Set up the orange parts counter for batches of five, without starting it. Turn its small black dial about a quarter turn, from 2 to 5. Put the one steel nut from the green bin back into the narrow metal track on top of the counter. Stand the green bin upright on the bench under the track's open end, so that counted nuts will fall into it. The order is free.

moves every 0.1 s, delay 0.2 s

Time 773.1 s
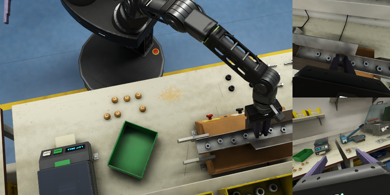C570 R352764421499528404400496500110e405687519 L615779312521588458403514479020e537712397

L499504501500499500509
hold
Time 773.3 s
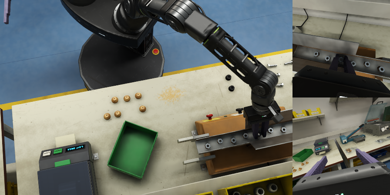C570 R352764421499528404400496500110e405687519 L615781313521588458403514479020e537712397

hold
hold
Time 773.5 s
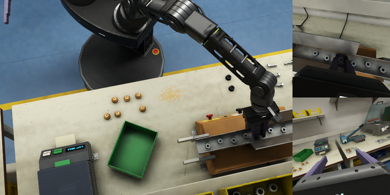C570 R352764421499528404400496500110e405687519 L615781312522588458403514479030e537712397

hold
hold
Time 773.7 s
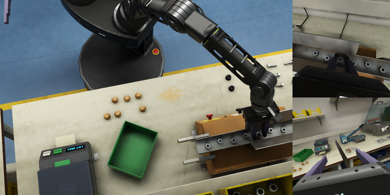C570 R352764421499528404400496500110e405687519 L615781312522588458403514479029e537712397

hold
L499485504
L497470507
L488461511
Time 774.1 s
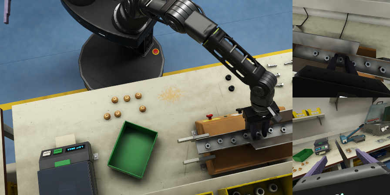C570 R352764421499528404400496500110e405687519 L615779313522588458403514479029e537711397

L477460514500499501500
L462473515500498502500
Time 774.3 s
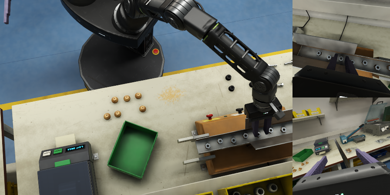C570 R352764421499528404400496500110e405687519 L611768316522588458403514479029e535707400

L451489515500498502500
L445498514501498502500
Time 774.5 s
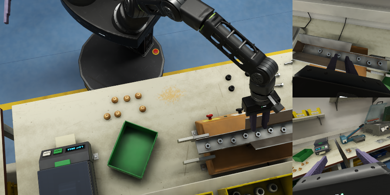C570 R352764421499528404400496500110e405687519 L602764319521588458403512477029e531700407

L445500514501497503500
L445502513501498503500
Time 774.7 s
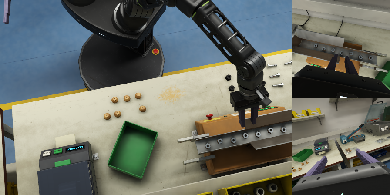C570 R352764421499528404400496500110e405687519 L590764322521589459404511475029e528694417

L444504512501499503500
L444508509501501503500
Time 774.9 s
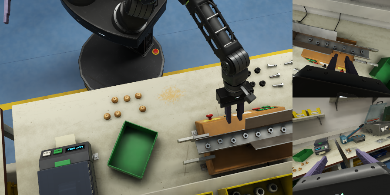C570 R352764421499528404400496500110e405687519 L582764325520589459404510474029e528691426

L445513506501504503509
L446519503501507503500
